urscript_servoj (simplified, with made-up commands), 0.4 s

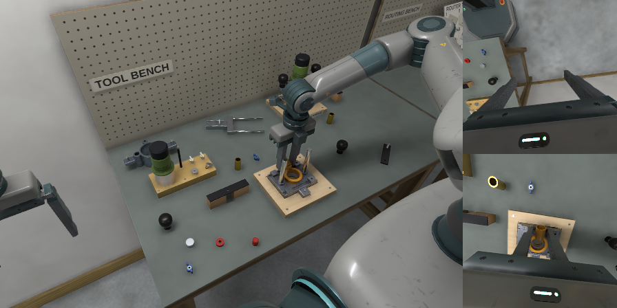R joints 102 36 -114 119 -90 71 80, 519 -161 58, 1 0 -100, 0 -100 0, 37. L joints 131 78 -119 111 102 -98 32, 472 504 220, 0 0 -100, 0 100 0, 128. Torso joints 697. Base. Camera 38 309 761, 61 -34 -71, -49 -87 0
right: servoj([1.7838, 0.6364, -1.9814, 2.0765, -1.5682, 1.2414, 1.4021])
right: rq_move(180)
left: servoj([2.2847, 1.3607, -2.0690, 1.9421, 1.7743, -1.7074, 0.5595])
left: rq_move(0)
set_torso([0.697])
set_base([0.000, 0.000, 0.0000])

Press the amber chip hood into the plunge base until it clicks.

right: servoj([1.7914, 0.6409, -1.9776, 2.0843, -1.5576, 1.2470, 1.4024])
set_base([0.000, 0.000, 0.0005])
